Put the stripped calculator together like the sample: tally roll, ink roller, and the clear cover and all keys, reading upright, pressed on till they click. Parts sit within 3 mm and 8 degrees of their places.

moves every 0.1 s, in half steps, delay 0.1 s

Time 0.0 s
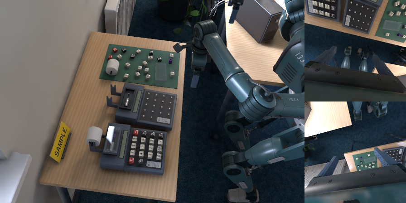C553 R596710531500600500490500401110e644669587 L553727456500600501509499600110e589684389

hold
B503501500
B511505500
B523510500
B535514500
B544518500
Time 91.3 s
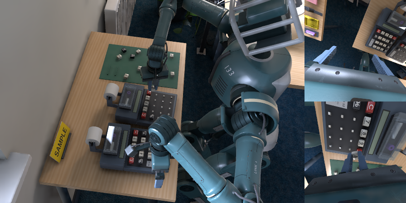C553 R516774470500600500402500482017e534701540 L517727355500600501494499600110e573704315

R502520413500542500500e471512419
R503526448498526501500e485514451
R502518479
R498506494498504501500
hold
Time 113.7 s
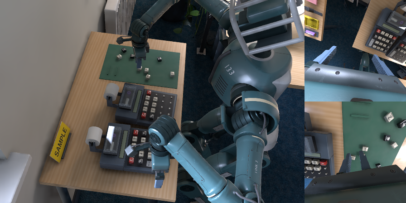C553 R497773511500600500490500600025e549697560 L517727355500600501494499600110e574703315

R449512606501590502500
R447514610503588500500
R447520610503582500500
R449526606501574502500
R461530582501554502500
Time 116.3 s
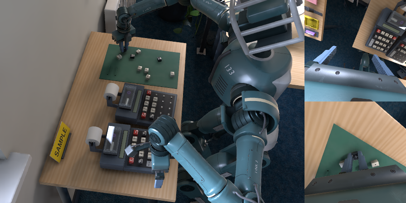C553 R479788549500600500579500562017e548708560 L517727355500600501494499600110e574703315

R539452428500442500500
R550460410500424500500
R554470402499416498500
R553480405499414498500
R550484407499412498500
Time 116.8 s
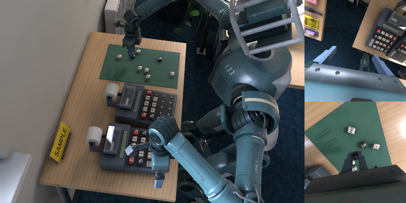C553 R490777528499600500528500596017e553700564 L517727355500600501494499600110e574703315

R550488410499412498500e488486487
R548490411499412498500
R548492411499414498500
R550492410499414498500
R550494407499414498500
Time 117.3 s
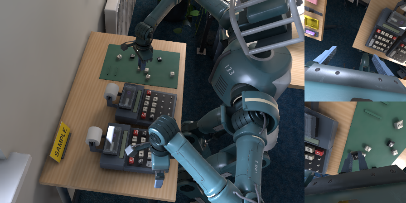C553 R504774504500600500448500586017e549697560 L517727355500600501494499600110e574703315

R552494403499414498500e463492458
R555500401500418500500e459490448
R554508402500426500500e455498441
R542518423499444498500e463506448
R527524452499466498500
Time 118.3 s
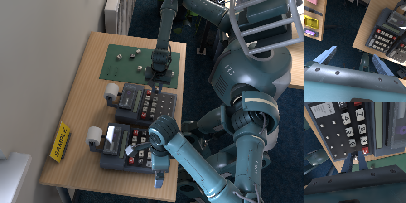C553 R521778474501600500401501516017e535698542 L517727355500600501494499600110e573703315

R502520499501502502500
R502522499
R500518500
R500518500
R500518500
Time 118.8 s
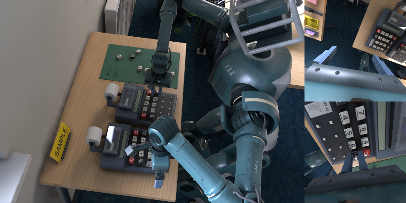C553 R521783473500600501402500517017e535700542 L517727355500600501494499600110e574703315

R500518500
R500518500
R498518501
R498516501
R498506501
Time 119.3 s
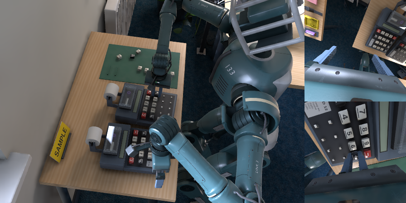C553 R521784473500600500402500517017e534701541 L517727355500600501494499600110e574703315

R498498501
R498494501
hold
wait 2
R500500500500500500500
hold
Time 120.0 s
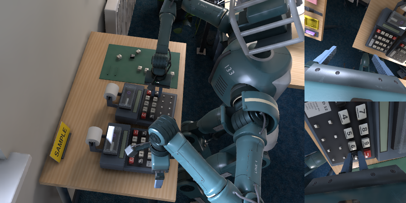C553 R521784473500600500402500518017e534701541 L517727355500600501494499600110e573703315

hold
hold
R500500500500500500510
R500500500500500500508
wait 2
R500498500
R498482501
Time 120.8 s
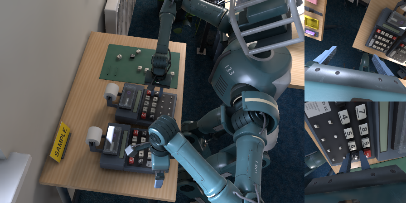C553 R521784473500600500402500518025e534701541 L517727355500600501494499600110e574703315

R496462505
R486452531
R471456564500502500500
R459474591
R454496605500502500500
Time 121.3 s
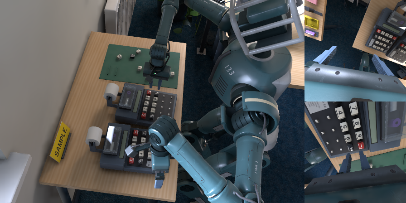C553 R518775480500600500402500518025e539697548 L517727355500600501494499600110e574703315

R452510609500502500500
R452516609500504500500e545506546
R455522604e538510537
R458528594503502500500e529516528
R470532570e512518513
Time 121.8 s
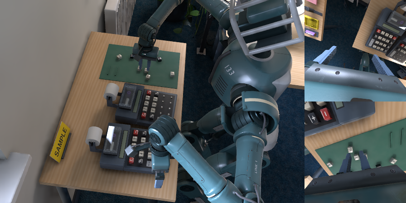C553 R505777509500600499402500520025e552699563 L517727355500600501494499600110e573704315

R481532542
R492522519
hold
hold
R499500498
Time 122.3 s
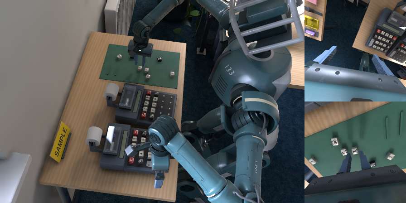C553 R500783519500600500402500521025e554703565 L517727355500600501494499600110e574703315

hold
R500510497
R501520494500502500500
R501528494
R500530497
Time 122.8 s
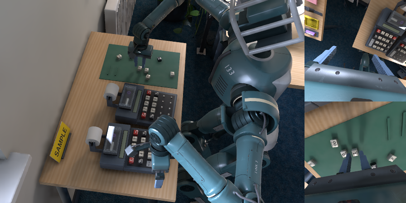C553 R500786518500600500402500522025e553704564 L517727355500600501494499600110e574703315

R500524500
R500516500498500501484
hold
R500502500500500500500
hold
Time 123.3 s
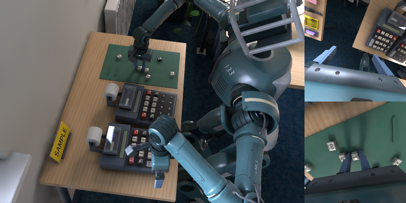C553 R500791518500600500402500522025e552706564 L517727355500600501494499600110e574703315

hold
hold
hold
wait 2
R500498500
R500494500
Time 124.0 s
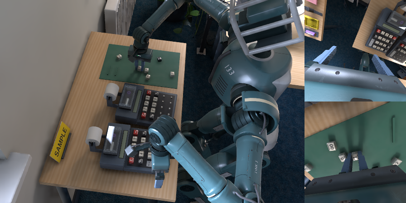C553 R500791518500600500402500522017e552706564 L517727355500600501494499600110e574703315

R502480496500490500500
R505464486500474500500
R512454466500450500500
R519454443500428500500e486474485
R523464430500416500500
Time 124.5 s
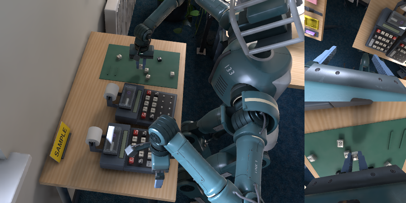C553 R502783513499600500400499495017e552703564 L517727355500600501494499600110e573703315

R524474432500414497500
R523482435500414497500
R522486436499412498500
R522488436500412500500e473488468
R521490439500414500500
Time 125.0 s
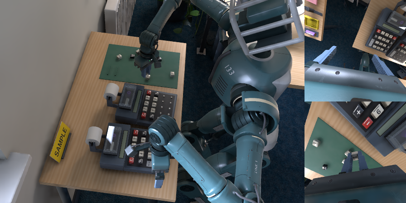C553 R508777495500600500436500423017e546700557 L517727355500600501494499600110e573703315

R521492439499414498500
R521494442499414498500
R521494439499412498500
R521492439500412500500e472494456
R521492439498414501500e474494455
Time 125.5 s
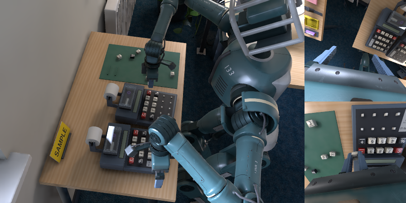C553 R514775479500600500512500401017e539699548 L517727355500600501494499600110e573704315

R521494439498414501500e475498454
R523498435499414498500e473504448
R523498430500414500500e473504440
R525502426500414500500e473504435
R527508422500414500500
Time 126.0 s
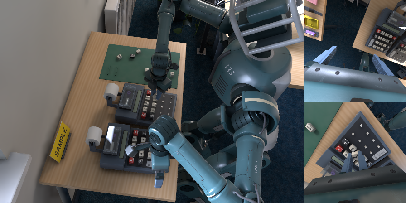C553 R521774461500600500580500440017e531698534 L517727355500600501494499600110e573703315

R523516435500432500500
R516524455498454501500
R509520478497476500500
hold
R500502500500498500500
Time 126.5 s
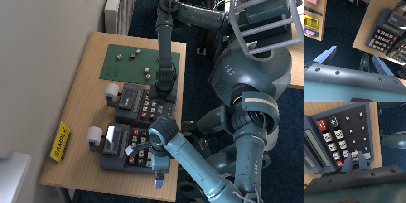C553 R525778448500600500598500483017e527702520 L517727355500600501494499600110e573704315

R500500500
R500500500
R502510503
R506522505500498500500
R507524502
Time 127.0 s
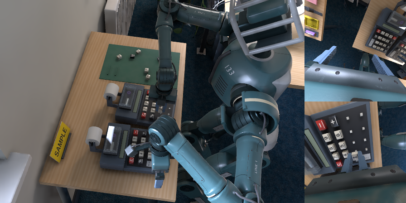C553 R525779449500600500599500483017e527702520 L517727355500600501494499600110e573704315

R503518500
R500516500
R500516500
R500518500
R500520500
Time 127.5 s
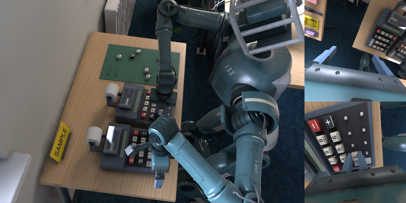C553 R526784449500600500599500484017e526705520 L517727355500600501494499600110e573704315

R500520500
hold
R500510500
R500500500
R500496500
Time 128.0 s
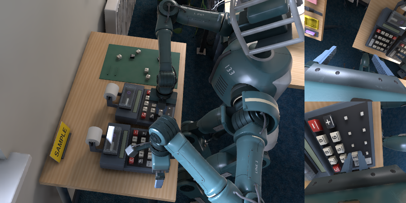C553 R526784449500600500599500484017e526705520 L517727355500600501494499600110e574704315

hold
hold
hold
R500500500
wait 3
R500500500500500500510
R500500500500500500508
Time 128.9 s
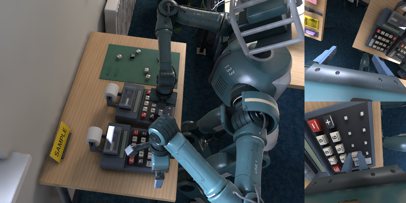C553 R526784449500600500599500484017e526705520 L517727355500600501494499600110e573703315

hold
hold
hold
R500486503500504500500
R498462504500512500500
R484450525500532500500
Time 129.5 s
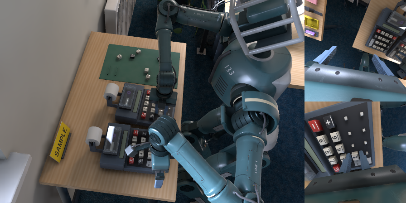C553 R526783449500600500599500483025e527705521 L517727355500600501494499600110e573704315

R466454558502562499500
R455468576500580500500
R451482582500588500500
R453492578500590500500
R455496574500590500500e527490552
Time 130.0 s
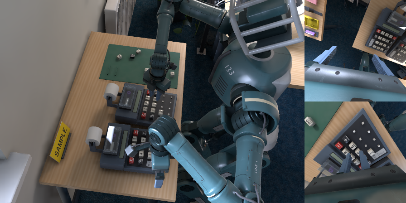C553 R517773464500600500574500432025e532699535 L517727355500600501494499600110e574704315

R460500570500588500500
R461500567500588500500
R462502566502588499500
R463504563502590499500
R463504560501590502500e518496524
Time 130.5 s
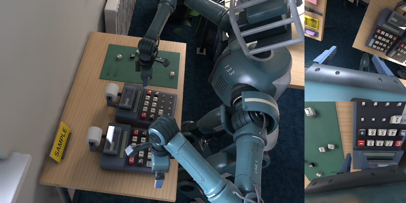C553 R506773483500600500499500400025e539699548 L517727355500600501494499600110e573704315

R463504563501588502500
R463504563500588500500
R464506562500588500500
R463506563501588502500
R461504564501590502500e514498515
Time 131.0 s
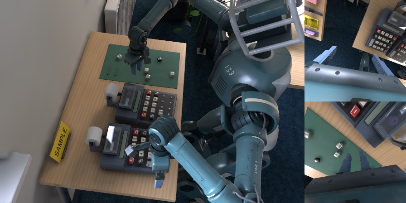C553 R496774499500600500425500434025e543699554 L517727355500600501494499600110e573704315

R462506566500590500500
R461506567500588500500
R460510570501588502500
R457512572501588502500
R453516578501588502500
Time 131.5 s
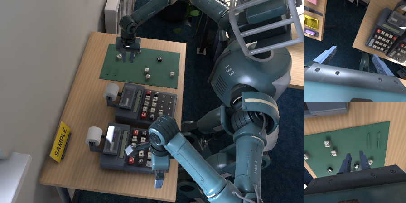C553 R485776518500600500401500512025e546701557 L517727355500600501494499600110e573704315

R451522582501586502500e488516491
R459526568501570502500e485514486
R473530548500548500500
R485524526500526500500
R494512509501510502500
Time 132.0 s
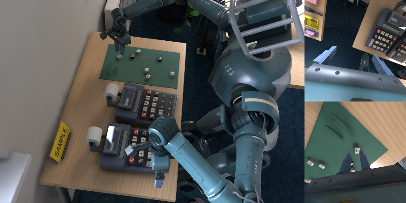C553 R474782536500600499431501572025e543705555 L517727355500600501494499600110e573704315

hold
hold
R500502500
R499512498
R499522496
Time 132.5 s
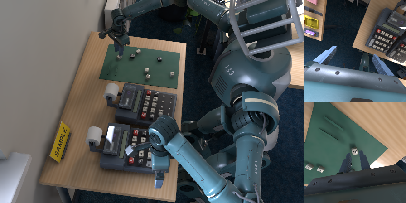C553 R473783537500600500434500575025e543706555 L517727355500600501494499600110e573704315

R499530496
R499530498
R500522500
R500514500500500500484
R500506500
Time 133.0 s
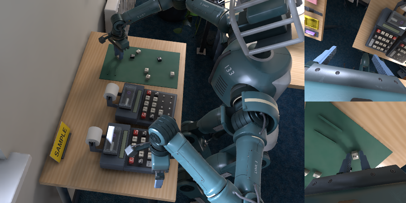C553 R473790537500600500434500575025e542710553 L517727355500600501494499600110e573704315

hold
hold
hold
R500498500
R500492500500498500500
R505476494500488500500
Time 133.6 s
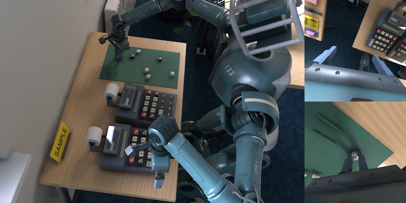C553 R473791537500600500434500575017e542710553 L517727355500600501494499600110e573704315

R510462483500472500500
R526456461499448498500
R540458440499426498500
R545468431500416500500
R545476434500414497500
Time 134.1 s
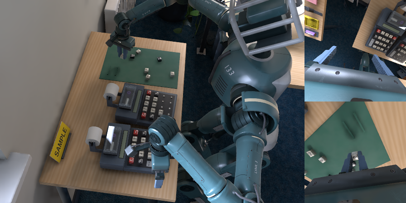C553 R480781527499600500408499539017e545704557 L517727355500600501494499600110e573704315

R543484435500412497500e503482500
R541488439499412498500e502482499
R540490440499414498500
R538490441499414498500
R537492442499414498500
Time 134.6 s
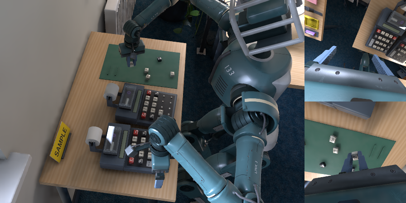C553 R491777510500600500409500459017e546700557 L517727355500600501494499600110e573704315

R538494444499412498500
R538494444500412500500
R538494444500414500500
R538494444499414498500e486490481
R538494444499412498500
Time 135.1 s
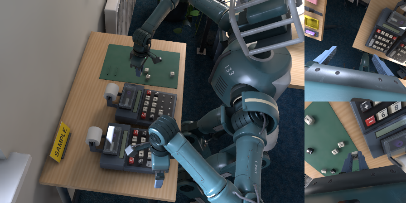C553 R502775495500600500468500405017e543700554 L517727355500600501494499600110e573704315

R538494444500414500500
R539496443500414500500
R538496441500414500500
R540498440499414498500
R543498435499414498500e475496456
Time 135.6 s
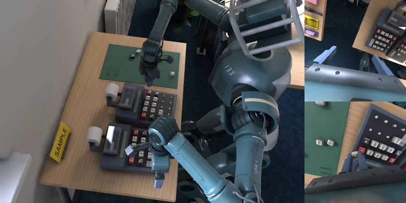C553 R512774479500600500547500412017e539699548 L517727355500600501494499600110e573704315

R545500431500414500500e473492450
R549504428500414500500
R549510428500418500500
R539520443500438500500
R526524461499460498500
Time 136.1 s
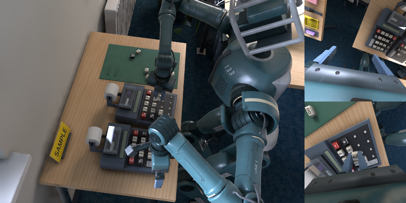C553 R525775461500600500596500471017e531699534 L517727355500600501494499600110e573704315

R511516482499480498500
R504506495
hold
hold
R500512500
R500524500
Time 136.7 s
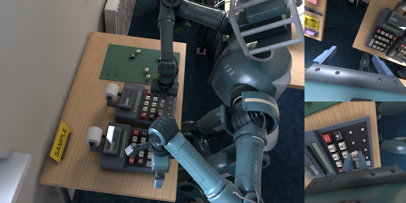C553 R527778457500600500599500483017e529701529 L517727355500600501494499600110e573704315

R500524500
R500518500
R500516500
R500516500
R500518500
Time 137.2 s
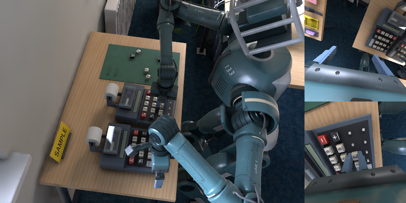C553 R527783457500600500599499483017e529705528 L517727355500600501494499600110e573704315

R500520500
R500520500
R500518500
R500508500
R500498500500500500500
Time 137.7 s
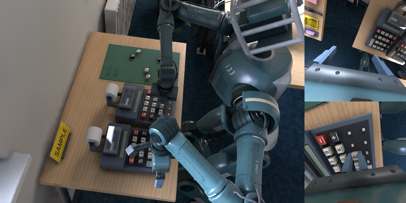C553 R527784457500600500599500483017e528705528 L517727356500600501494499600110e574704315

R500496500
hold
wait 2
R500500500
hold
hold
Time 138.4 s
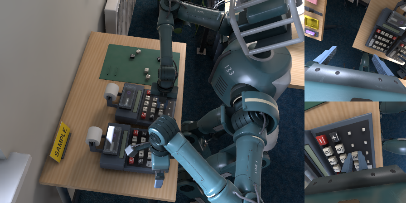C553 R527784457500600500599500483017e529705528 L517727355500600501494499600110e573704315

hold
R500500500500500500510
R500500500500500500508
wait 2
R500498500
R498480501500504500500
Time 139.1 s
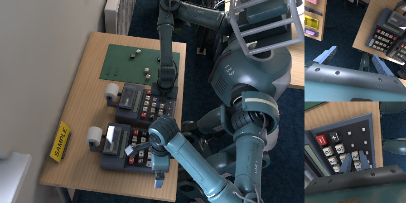C553 R527784457500600499599500483025e529705528 L517727355500600501494499600110e573704315

R494458505500508500500
R466444521502526499500
R433442541502550499500
R408454557500568500500
R398470567501578502500
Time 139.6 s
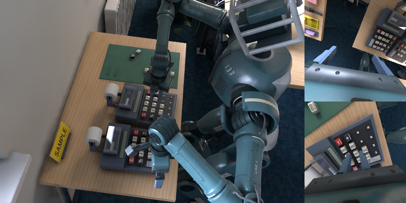C553 R517772463500600500590500457025e531700533 L517727355500600501494499600110e573704315

R397482573501584502500
R401490575500588500500e512496523
R410500580500590500500e512500523
R422504586501590502500e511502522
R451512595501590502500
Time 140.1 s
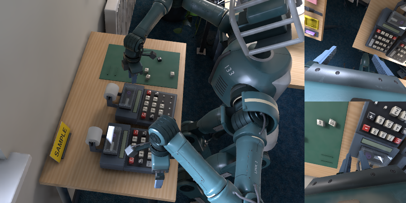C553 R491769483500600500531499405025e535698541 L517727355500600501494499600110e573704315

R483518598501590502500
R529522588501590502500
R570522570501590502500
R599520551500590500500e568492574
R610518537500590500500
